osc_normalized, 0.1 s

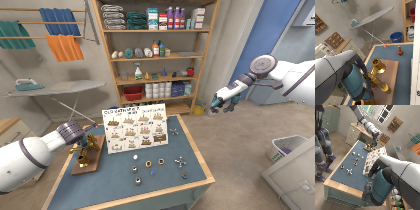R 486 -420 346, 0 -1 -100, 14 99 -1, 14, tips 24 34 133, 26 82 135, 8 54 93. L 591 366 109, 0 -2 -100, -69 -72 2, 21, tips 23 -27 135, 26 -82 135, 9 -54 93. Base. Camera 127 -17 704, 79 -15 -59, -18 -98 0

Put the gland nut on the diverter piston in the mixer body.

[0.000, 0.000, 0.000, 0.000, 0.000, 0.000, 0.77, 0.000, 0.000, 0.000, 0.000, 0.000, 0.000, 0.000, 0.000, 0.000, 0.000, -0.002, 0.001, 0.000, -0.001, 0.012, 0.94, 0.008, -0.039, -0.011, 0.013, 0.032, -0.014, 0.000, 0.005, -0.015, 0.000, 0.000, 0.000]
